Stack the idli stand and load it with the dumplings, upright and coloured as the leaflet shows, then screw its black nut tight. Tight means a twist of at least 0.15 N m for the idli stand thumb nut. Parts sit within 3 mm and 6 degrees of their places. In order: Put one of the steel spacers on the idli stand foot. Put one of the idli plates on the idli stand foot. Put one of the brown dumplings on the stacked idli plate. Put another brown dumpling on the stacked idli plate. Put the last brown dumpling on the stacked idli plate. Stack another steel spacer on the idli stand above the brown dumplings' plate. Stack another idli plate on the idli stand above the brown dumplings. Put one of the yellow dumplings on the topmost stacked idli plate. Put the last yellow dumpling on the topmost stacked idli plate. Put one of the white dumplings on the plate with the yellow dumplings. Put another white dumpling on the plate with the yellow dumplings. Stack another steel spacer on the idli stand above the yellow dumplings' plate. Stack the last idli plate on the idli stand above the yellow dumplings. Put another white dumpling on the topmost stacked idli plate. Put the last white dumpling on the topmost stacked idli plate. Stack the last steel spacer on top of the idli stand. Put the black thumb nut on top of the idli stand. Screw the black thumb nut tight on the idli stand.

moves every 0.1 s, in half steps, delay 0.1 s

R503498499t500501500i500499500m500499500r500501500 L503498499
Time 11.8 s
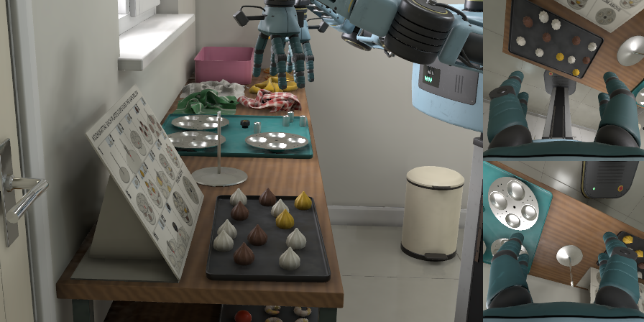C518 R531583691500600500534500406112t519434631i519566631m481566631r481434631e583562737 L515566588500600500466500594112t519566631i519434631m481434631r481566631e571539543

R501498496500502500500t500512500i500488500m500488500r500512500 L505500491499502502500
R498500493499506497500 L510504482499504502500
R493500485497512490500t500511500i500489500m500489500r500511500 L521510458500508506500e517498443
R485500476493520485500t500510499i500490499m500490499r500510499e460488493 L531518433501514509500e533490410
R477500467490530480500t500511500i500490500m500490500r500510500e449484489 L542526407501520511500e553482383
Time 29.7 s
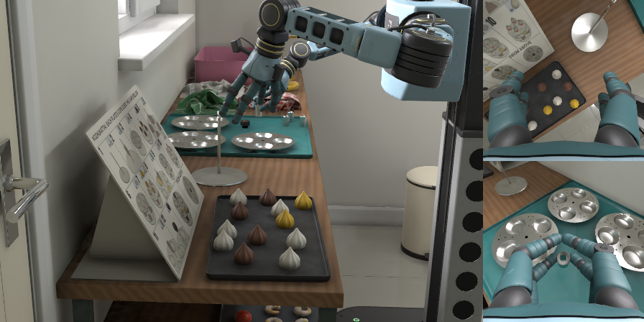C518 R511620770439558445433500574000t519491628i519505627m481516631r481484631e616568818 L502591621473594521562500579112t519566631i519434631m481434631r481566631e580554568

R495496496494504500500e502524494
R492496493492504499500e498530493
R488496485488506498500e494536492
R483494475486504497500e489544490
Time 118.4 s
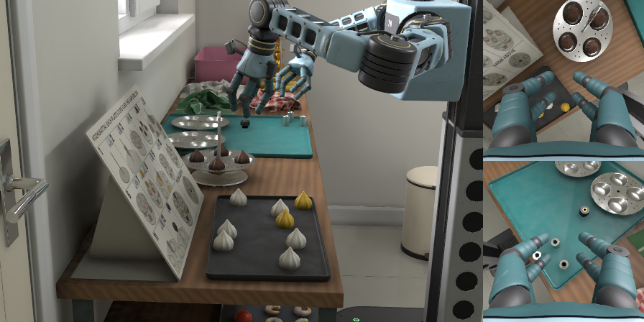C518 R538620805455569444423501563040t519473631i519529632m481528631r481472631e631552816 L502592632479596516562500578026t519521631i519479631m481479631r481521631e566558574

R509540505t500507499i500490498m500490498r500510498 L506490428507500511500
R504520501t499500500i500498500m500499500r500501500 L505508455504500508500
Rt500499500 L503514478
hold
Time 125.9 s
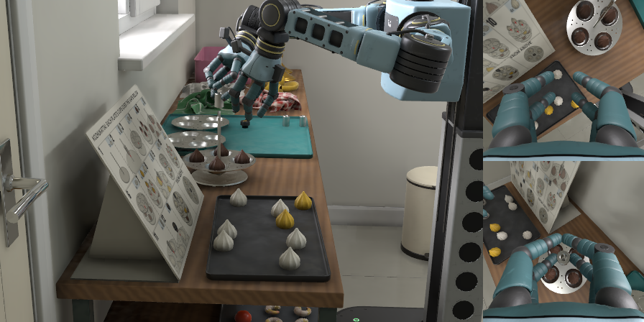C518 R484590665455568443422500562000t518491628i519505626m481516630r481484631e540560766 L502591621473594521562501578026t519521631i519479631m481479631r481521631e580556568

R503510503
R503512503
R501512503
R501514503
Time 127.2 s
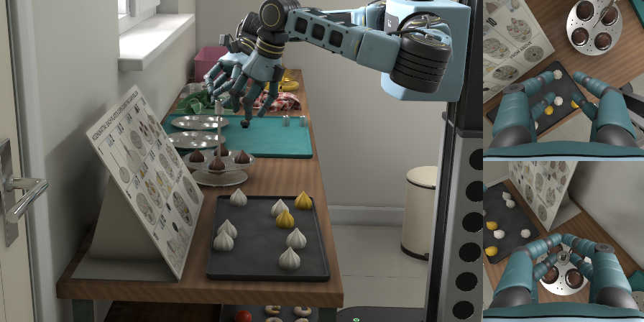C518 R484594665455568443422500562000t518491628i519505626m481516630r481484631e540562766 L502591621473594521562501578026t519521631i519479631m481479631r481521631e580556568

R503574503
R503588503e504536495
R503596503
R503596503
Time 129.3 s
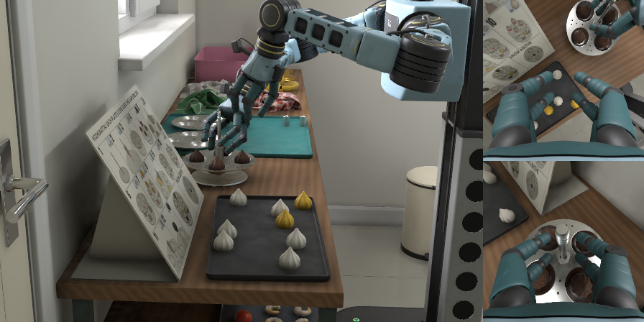C518 R484623666455568443422500562035t518474631i519526631m481526631r481474631e543576765 L502591621473594521562501578036t519526631i519474631m481475631r481525631e579556568

R540456551 L521520581506510502500t500531500i500467500m500468500r500532500
R536448548 L527528606506514502500
R524448542503498499500t500494500i500506500m500506500r500494500 L530534622507516504500i500489499e453510520
R508458551503496499500t500482500i500518500m500518500r500482500 L533536632507518504500
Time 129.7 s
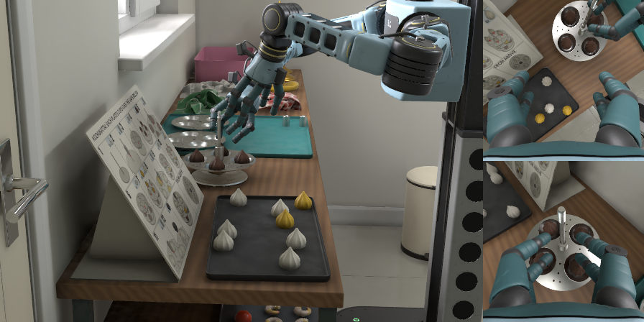C518 R489616672454568443422500562035t518474631i519526631m481526631r481474631e544573773 L505594634473593524566500575104t519561631i519440632m481441632r481559632e576558569

R493474571505492498500t500471500i500529500m500529500r500471500 L533538634507518504500
R483492600506488496500t500471501i500531500m500531500r500469500 L529540637508518503500
R475506623508486496500t500479499i500523499e535480571 L524540639509518503500
R472514638508484494500t500490499e539484570 L514540640509518503500
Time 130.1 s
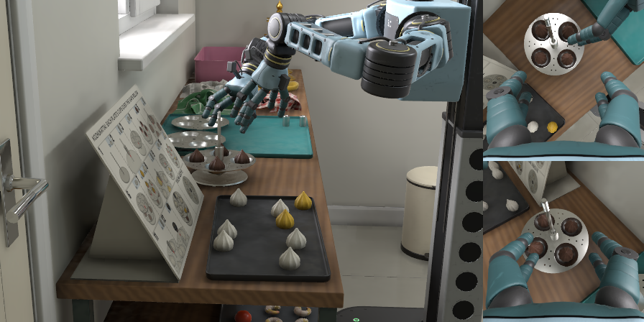C518 R488613683458570443419499559093t518444632i519554632m481554632r481446632e547570781 L509601654474592530573499568108t519562631i519438631m481439631r481561631e567560574

R470520644508484494500r500495499e544490568 L504542639509518505500
R469524646508484494500t500499500e542500557 L490542636509518505500
R470524644508484494500e539502547 L478544634509520505500
R470526644508484494500 L462544631510520508500
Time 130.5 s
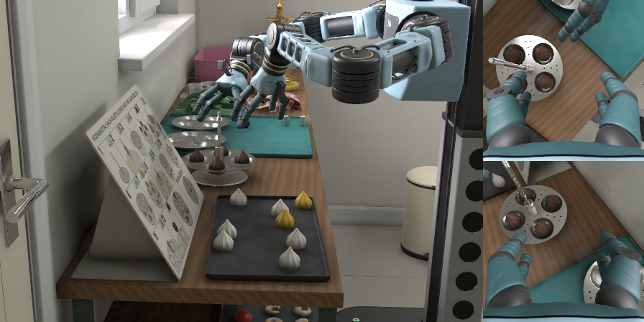C518 R483616705464574443414499552107t518438631i519562631m481562631r481438631e553568792 L509607676476590536579497561108t519562631i519438631m481439631r481561631e553565584

R470524644508484494500 L449544624510518508500
R471526642510484495500 L436544620510518508500
R471526642510484497500 L426542612510516508500
R471524640510484497500 L415540606510516508500
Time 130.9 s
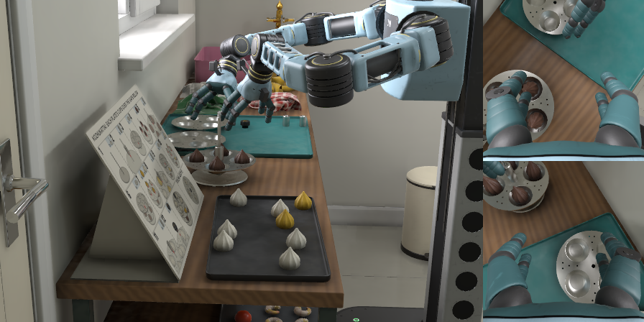C518 R477620728471577443410499544108t518438631i519562631m481562631r481438631e558569798 L500614695477588542585497552108t519562631i519438631m481439631r481561631e543570599

R471524640508484496500 L409540600509516510500
R474522633508484494500 L406540597509516510500
R476522621508486496500 L406540595509516510500
R480518595508488496500e477494475 L408536589508514509500
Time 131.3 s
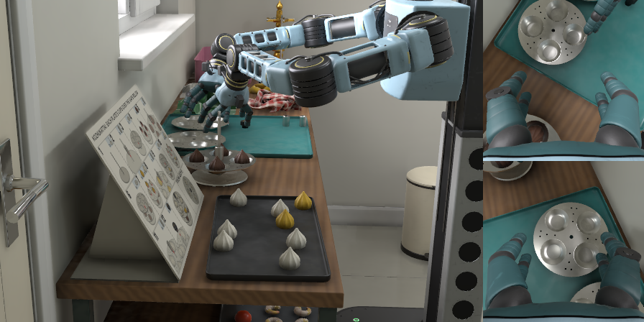C518 R472624749478580444407500536108t518438631i519562631m481562631r481438631e559571798 L486620711479585548590497544108t519562631i519438631m481439631r481561631e537574616

R488512568e478496478 L418532580508512509500
R493506540 L434526562506510506500
L454518541504506506500
L473510523
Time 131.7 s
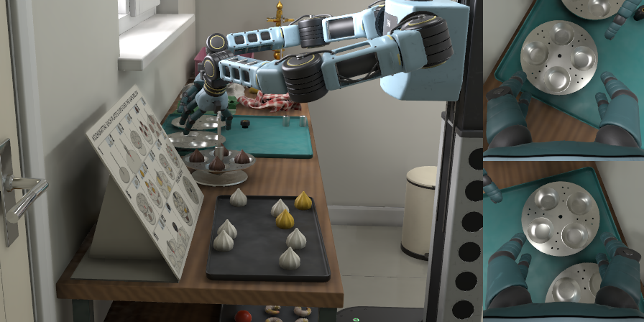C518 R470627760482581445405500532108t518438631i519562631m481562631r481438631e556570795 L473626724481583552593498537108t519562631i519438631m481439631r481561631e535576635

R503498499502500501500
hold
hold
hold
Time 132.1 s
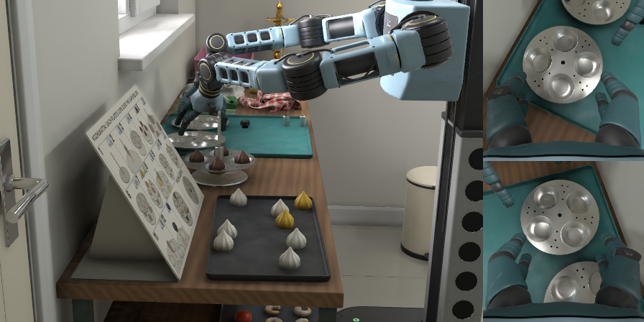C518 R470627761482582446405500532108t518438631i519562631m481562631r481438631e556570795 L471627726480582553593499537108t519562631i519438631m481439631r481561631e535576641

hold
hold
hold
R501498496
R502498494
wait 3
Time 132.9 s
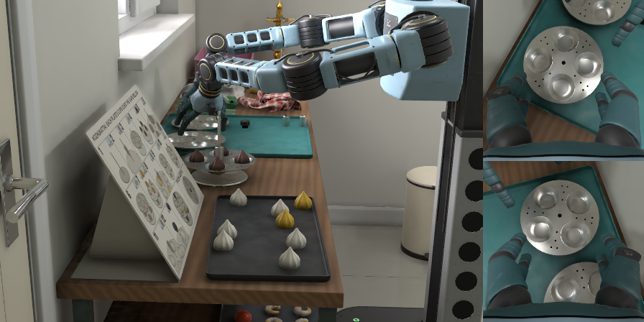C518 R470627760481582446405500532108t518438631i519562631m481562631r481438631e556570795 L471627726479582553593499537108t519562631i519438631m481439631r481561631e535576641

hold
B500498500
B500490500
B500477500
B500465500
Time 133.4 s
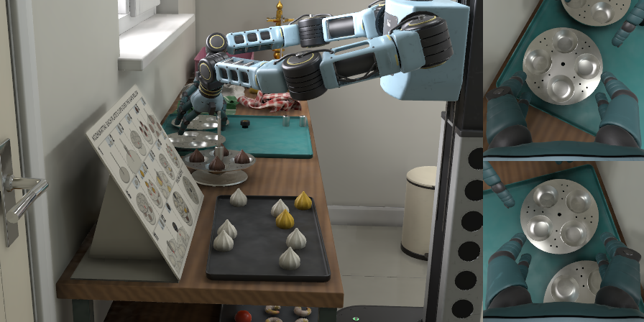C518 R470626762481582446405500532108t518438631i519562631m481562631r481438631e556570797 L471627728479582554593499537108t519562631i519438631m481439631r481561631e535576643

R504500508 B499455500
B499448500
B499443501
B500443501
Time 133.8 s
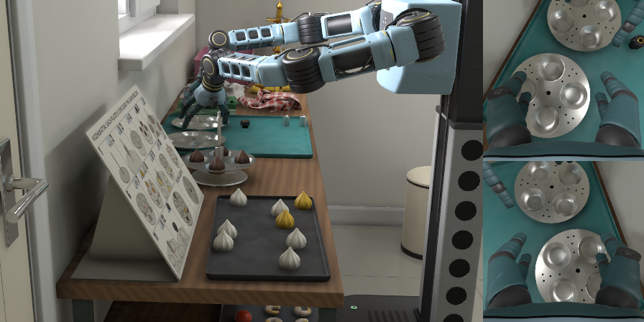C518 R471627782481582446405500532108t518438631i519562631m481562631r481438631e558570814 L472627748479582553593499537108t519562631i519438631m481439631r481561631e537576660

B500446501
B499451500
B499459500
B500471500
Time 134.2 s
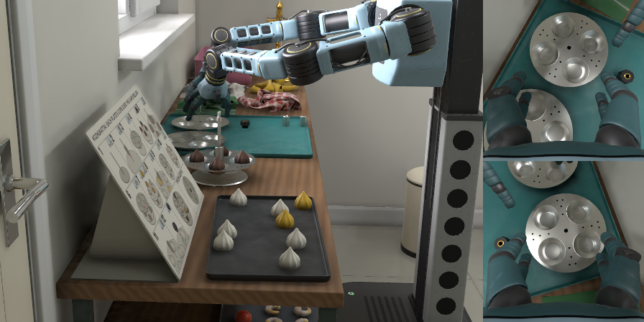C518 R472627804482582445405500532108t518438631i519562631m481562631r481438631e559570837 L473627770479582553593499537108t519562631i519438631m481439631r481561631e538576683

L502498494502500501500 B500484500
hold
hold
hold
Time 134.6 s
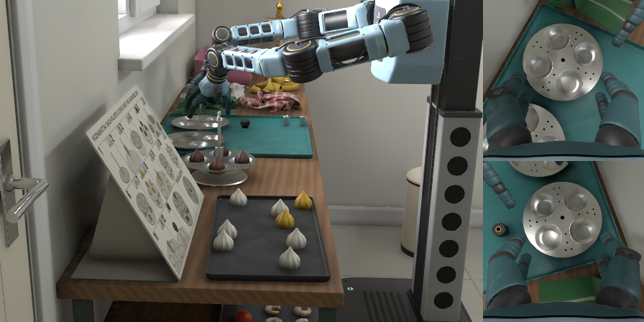C518 R473627810482582446405500532108t518438631i519562631m481562631r481438631e559570845 L474627776479582553593499537108t519562631i519438631m481439631r481561631e539576691

hold
hold
hold
hold
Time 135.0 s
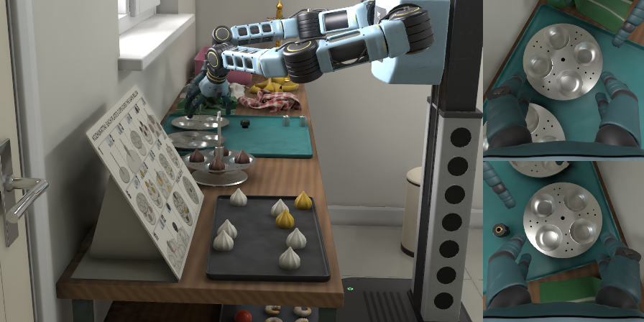C518 R473627810482582446405500532108t518438631i519562631m481562631r481438631e559570845 L474627776479582553593500537108t519562631i519438631m481439631r481561631e539576691

hold
R503490497 L503490497
R503484497 L503484497
L504486493
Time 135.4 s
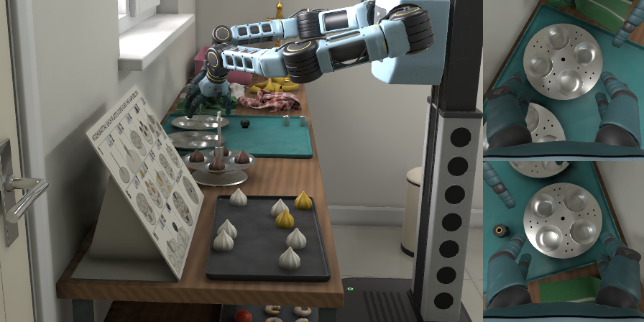C518 R473626810482582446405500532108t518438631i519562631m481562631r481438631e559570845 L474627776479582553593499537108t519562631i519438631m481439631r481561631e539576691

R504494495 L505494491
R504514493 L506514489
R504532495 L505532491
R504538495 L504538495
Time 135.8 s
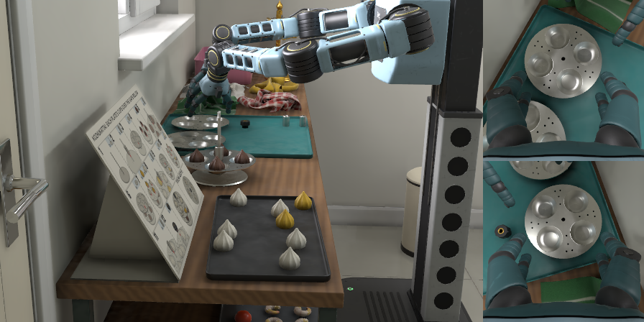C518 R473626809482582446405500532108t518438631i519562631m481562631r481438631e559570846 L474626775479582553593500537108t519562631i519438631m481439631r481561631e538575690

R503534497 L503534497
R503522497 L503522497
hold
hold
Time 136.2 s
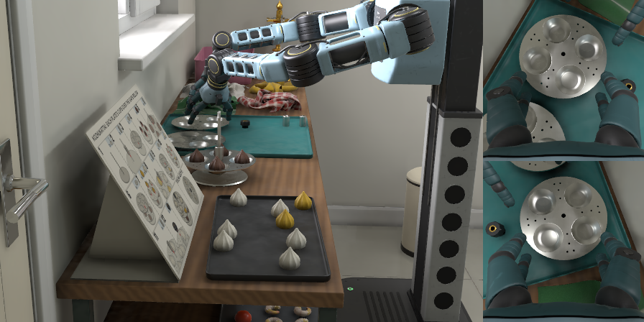C518 R473631809482582446405500532108t518438631i519562631m481562631r481438631e559572844 L474631775479582553593499537108t519562631i519438631m481439631r481561631e539578690

hold
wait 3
R501512498 L501510503499500502500
R501524496 L502524507
R501534496 L502532507
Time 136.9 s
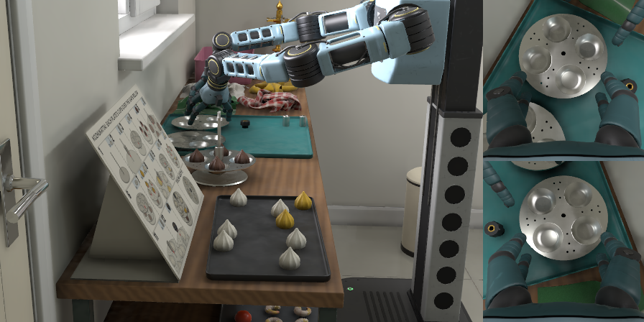C518 R473632809482582446405500532108t518438631i519562631m481562631r481438631e559573844 L474632775479582553593500537108t519562631i519438631m481439631r481561631e539578690

R503534499501500498500 L501534504
R503526499 L502528501
R501518496 L503520499
R501510492 L501510503
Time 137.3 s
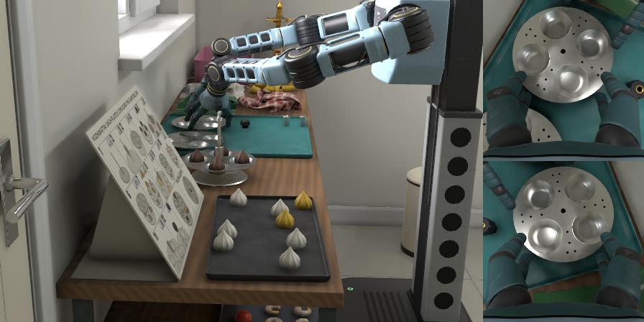C518 R473637809482582445405500531108t518438631i519562631m481562631r481438631e558575842 L474637776479582553593500537108t519562631i519438631m481439631r481561631e540580694

R498506487 L500504506
R498502482 L499500510
R498500482 L498498512
R498498482 L498498512
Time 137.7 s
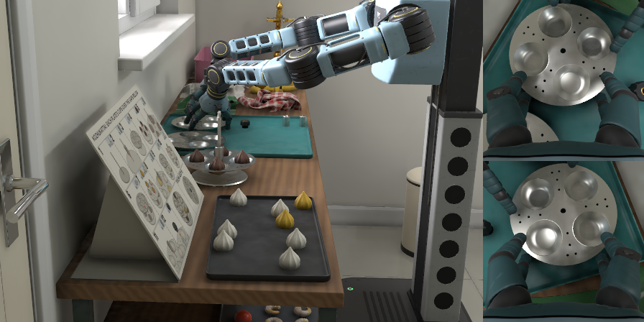C518 R472639808482582446405501531108t518438631i519562631m481562631r481438631e557576840 L473639777479582553593500537108t519562631i519438631m481439631r481561631e541580696

R499496485 L499498510
R499496485 L501496509m500501500
Rm500497501 L502496507
R501496490499498502500m500495501 Lm500504501
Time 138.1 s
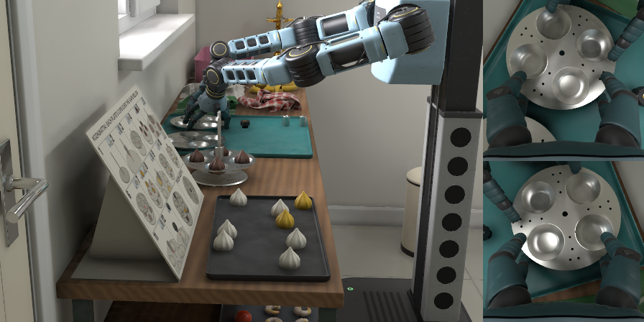C518 R472639806482582446405501532108t518438631i519562631m481566630r481438631e557576839 L473639778479582553593500537108t519562631i519438631m481435630r481562631e541579699

Rm500494502
Rm500493502 Lm500506502
Rm500492503 Lm500507502
Rm500491503 Lm500507503
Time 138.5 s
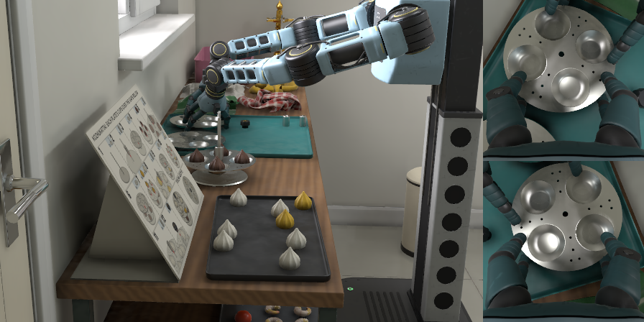C518 R471639806482582446405500532108t518438631i519562631m481566629r481438631e557576839 L472639779479582553593500537108t519562631i519438631m481434630r481563631e542579700

Rm500490503 Lm500508503r500499500
Rm500490503 L506496502m500508503
R503488492m500490503 L506488502m500508503
R503474492m500490503 L506474502m500508503
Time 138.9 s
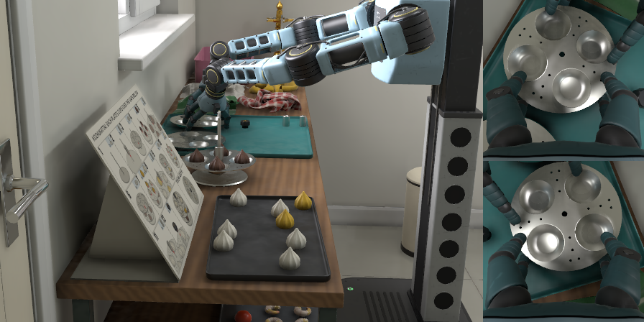C518 R471639806482582446405500532108t518438631i519562631m481565630r481437631e557576839 L472639779478582553593500537108t519562631i519438631m481436630r481564631e542579700

R503448492m500489504 L506448502m500508502r500497501
R505422491r500502501 L506422502
R504400493e502458520 L506400502m500508502r500496501
R505386491m500490503r500503501e500450519 L506386502m500508502
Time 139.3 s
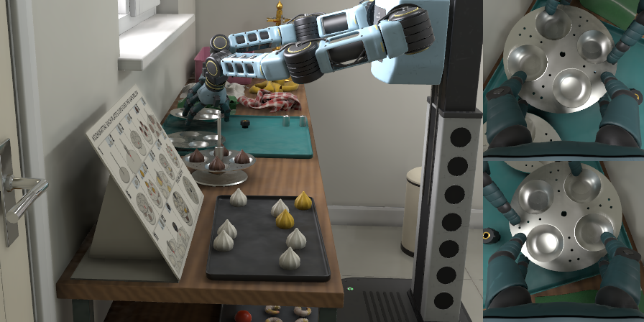C518 R471632806482582446405500532108t518438631i519562631m481563631r481436631e557574841 L472631779478582553593500538108t519562631i519438631m481437631r481564630e540577698

R505378487 L505380498r500495501
R506378483m500489503r500504501 L509378492r500495502
R508378471 L511380480
R512382460 L515382467r500494502
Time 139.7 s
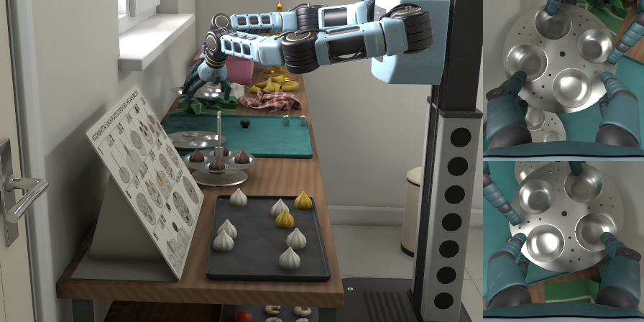C518 R472614805482582446405500532108t518438631i519562631m481562631r481437631e558566845 L472614778478582553593501537108t519562631i519438631m481438631r481563630e537570693

R516390442500496500500r500504501 L519392450502500501500
R521402425m500492502 L524402434
R525418409e487468489 L528420419500498500500
R528434398498496499500m500493501e487472487 L530436405
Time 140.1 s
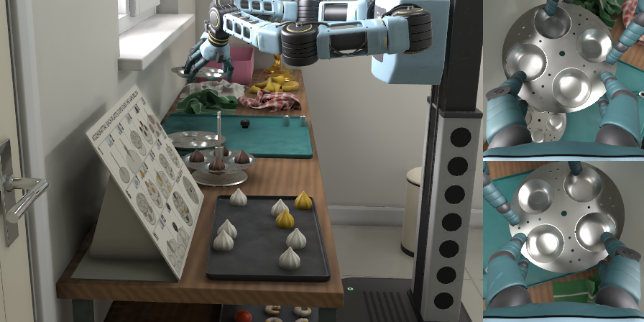C518 R474598797482582446405500531108t518438631i519562631m481560632r481437631e558560846 L475598770477582553592501538108t519562631i519438631m481438631r481563631e536564684

R530452388498494499500 L533456397
R532468382m500494501r500504502 L535470390501498498500m500508503r500494502
R533482378 L536482388
R534490376499496502500 L537492386
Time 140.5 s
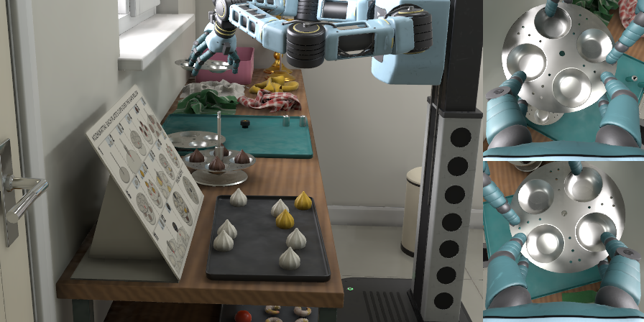C518 R478591781483582446404500530108t518438631i519562631m481560631r481438631e556557844 L479591755476582553592501540108t519562631i519438631m481437631r481562631e537562668

R536494377499496502500m500495501 L537496386501498498500
R536496377e471494461 L537498386m500509503
R536496377498494499500m500495502r500504501e469492454 L537498386i500499501
R533498378e469492449 L537498386498498499500m500510503
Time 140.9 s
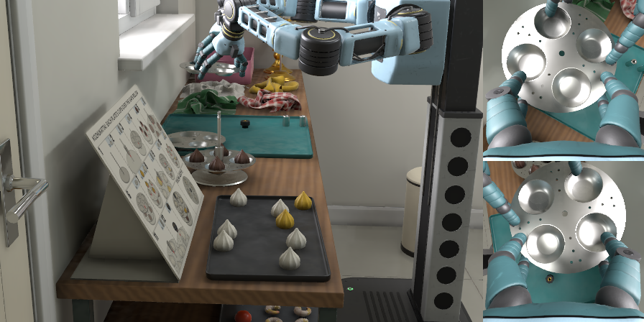C518 R483590763484582446404500528108t518438631i519562631m481561631r481438632e553556840 L485590737475581553591501541108t519562631i519438631m481437631r481562631e544564651

R533498378e468494445 L537500386
R533498378499496502500m500494502e469494441 L537500386498498499500m500510502
R534496381499496502500r500503500e472494440 L537500390
R532496386499496502500e470494433 L536500394499498497500i500500499m500510502r500496501
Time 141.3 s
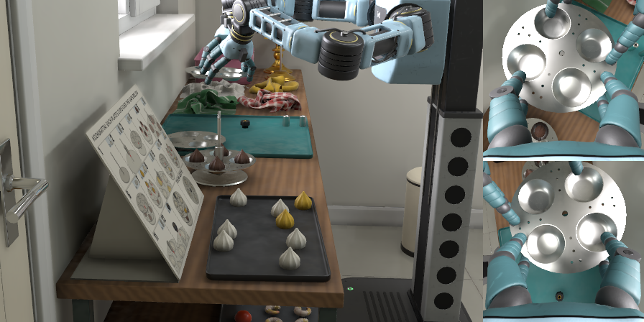C518 R487591748485582445404501527108t518438631i519562631m481562631r481439632e549555832 L489590721474581552591501542109t519562631i519437632m481437631r481561631e554563637

R528496404e476494441 L530500413
R523498427r500502501e481496451 L524500434i500501499
R515498455e491498471 L515500461r500497501
R510498476497498501500
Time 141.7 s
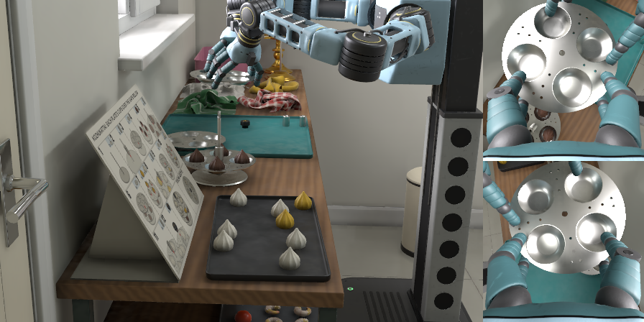C518 R492590731486583445403500525108t518438631i519562631m481562631r481438631e545554824 L494590705474582552590501544108t519562631i519438631m481439631r481561631e564562628

Lr500497501
hold
L505498504m500508502r500497501
hold
Li500499500
